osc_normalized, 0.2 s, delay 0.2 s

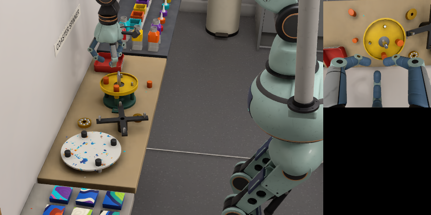R 541 101 934, 1 1 -100, 38 92 1, 31, tips 0 -24 133, 20 12 133, -20 12 133. Base. Camera -41 1542 1840, 22 -79 -57, -96 -28 2

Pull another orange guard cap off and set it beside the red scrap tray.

[0.012, 0.033, -0.157, 0.005, -0.004, -0.055, 0.56, 0.000, 0.000, 0.000, 0.000, 0.000, 0.000, 0.000, 0.000, 0.000, 0.000, 0.000, 0.000]
